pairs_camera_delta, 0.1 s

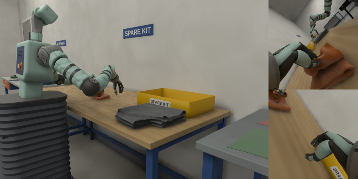R -112 22 1385, 7 96 28, 48 -27 84, 37, tips 13 14 104, 17 64 105, 3 64 105. L -302 11 1704, 34 90 -27, -54 42 73, 4, tips 13 -26 105, 18 -42 105, 2 -43 108. Base. Camera 349, 0 -99 -16

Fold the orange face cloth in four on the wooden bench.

R: position x=+0 y=+0 z=+0 grip=+1 thumb thumb_x=+0 thumb_y=+0 thumb_z=+0 index index_x=+0 index_y=+0 index_z=+0 middle middle_x=+0 middle_y=+1 middle_z=+0 | L: position x=-4 y=+12 z=+6 rotation rx=-1.5 ry=+0.2 rz=-1.4 grip=-4 thumb thumb_x=+4 thumb_y=-36 thumb_z=-18 index index_x=-4 index_y=+25 index_z=-14 middle middle_x=+3 middle_y=+16 middle_z=-10 | base forward=+0 left=+0 turn_left=+0.0
